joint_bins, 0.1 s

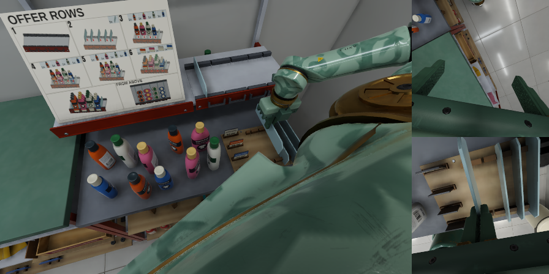R joints 59 101 -93 125 -128 66 39, 237 -465 950, 1 -2 -100, -45 -89 1, 3. L joints 168 67 -131 108 -113 142 -173, 324 379 1350, 1 1 -100, -43 90 0, 110. Torso joints 430. Base. Head -41 56. Camera 91 -46 1454, 42 -36 -83, -66 -75 0

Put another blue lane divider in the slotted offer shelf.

132 129 142 133 132 148 123 1 128 128 128 128 128 128 128 255 128 128 128 128 128 128
